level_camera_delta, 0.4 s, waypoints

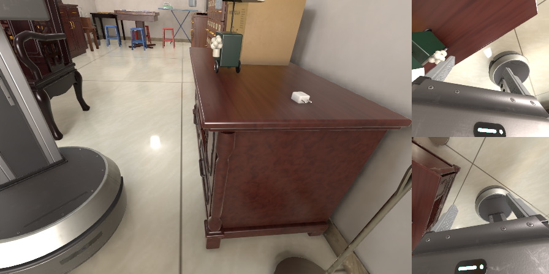R -173 -52 287, 0 100 0, -63 0 -78, 110. L 1 -23 680, 0 100 0, -63 0 -78, 110. Camera 720, 3 55 84, 100 -5 0

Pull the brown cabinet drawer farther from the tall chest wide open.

L495522487500500500458
